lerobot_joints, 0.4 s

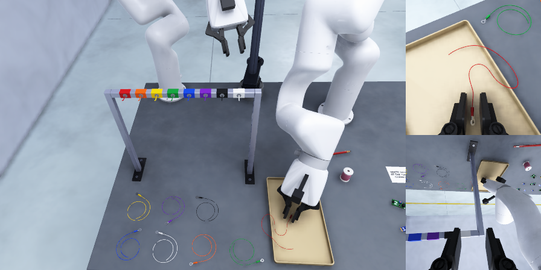R joints 66 -50 3 148 -32 51 -119, 258 -29 377, 61 33 -72, -40 91 9, 32. L joints 61 24 -39 133 145 12 -129, 521 197 33, 58 -18 -80, -29 -96 0, 16. Camera 938 98 796, -63 -22 -75, -26 96 -6
{"right_j1.pos": 65.8, "right_j2.pos": -50.5, "right_j3.pos": 3.2, "right_j4.pos": 148.5, "right_j5.pos": -31.7, "right_j6.pos": 50.6, "right_j7.pos": -119.4, "right_grip.pos": 36, "left_j1.pos": 61.5, "left_j2.pos": 24.2, "left_j3.pos": -38.8, "left_j4.pos": 133.4, "left_j5.pos": 144.5, "left_j6.pos": 11.9, "left_j7.pos": -129.4, "left_grip.pos": 18}

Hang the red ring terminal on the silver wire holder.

{"right_j1.pos": 65.8, "right_j2.pos": -50.5, "right_j3.pos": 3.2, "right_j4.pos": 148.5, "right_j5.pos": -31.7, "right_j6.pos": 50.6, "right_j7.pos": -119.4, "right_grip.pos": 36, "left_j1.pos": 61.2, "left_j2.pos": 25.1, "left_j3.pos": -38.5, "left_j4.pos": 133.3, "left_j5.pos": 144.6, "left_j6.pos": 12.4, "left_j7.pos": -129.2, "left_grip.pos": 9}
